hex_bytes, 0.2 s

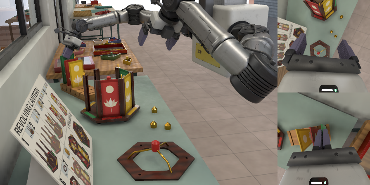R -396 362 1583, -43 82 -38, -66 0 76, 3. L 49 197 1021, -38 81 44, 91 24 34, 94. Base. Camera 548, -1 35 94, 100 3 0

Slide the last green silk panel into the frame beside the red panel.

93280065B800800800FFF800800800800800800000800800800
